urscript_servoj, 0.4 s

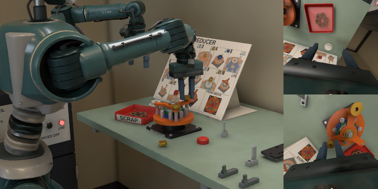R joints 100 -5 -107 59 -73 80 151, 522 63 111, 2 0 -100, -100 2 -2, 24. L joints 113 63 -103 104 -79 94 -120, 442 319 192, 1 0 -100, -34 94 0, 80. Torso joints 391. Base. Camera -191 -1375 554, 34 90 -26, 93 -36 -4
servoj([1.7459, -0.0802, -1.8718, 1.0224, -1.2680, 1.3890, 2.6434]) # right
rq_move(199) # right
servoj([1.9656, 1.0987, -1.8031, 1.8108, -1.3776, 1.6378, -2.0934]) # left
rq_move(70) # left
set_torso([0.391])
set_base([0.000, 0.000, 0.0000])

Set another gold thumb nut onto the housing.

servoj([1.7423, -0.0775, -1.8694, 1.0264, -1.2721, 1.3883, 2.5975]) # right
rq_move(164) # right
